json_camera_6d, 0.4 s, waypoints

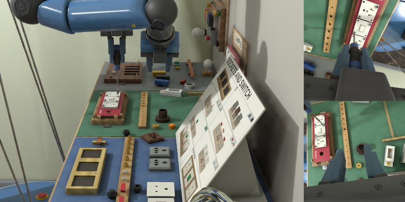R 19 -95 1247, -1 48 88, 100 1 0, 37. L -106 -130 1417, 0 94 33, -99 3 -10, 22. Base. Camera 510, 1 -94 -34
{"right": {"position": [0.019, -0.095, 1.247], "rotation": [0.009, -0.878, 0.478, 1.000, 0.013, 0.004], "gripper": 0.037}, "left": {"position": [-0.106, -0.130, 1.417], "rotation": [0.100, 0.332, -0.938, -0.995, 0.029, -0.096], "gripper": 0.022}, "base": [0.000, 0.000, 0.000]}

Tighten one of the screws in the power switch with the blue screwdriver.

{"right": {"position": [0.019, -0.095, 1.247], "rotation": [0.009, -0.879, 0.478, 1.000, 0.013, 0.004], "gripper": 0.037}, "left": {"position": [-0.104, -0.129, 1.417], "rotation": [0.868, 0.170, -0.467, -0.497, 0.291, -0.818], "gripper": 0.000}, "base": [0.000, 0.000, 0.000]}
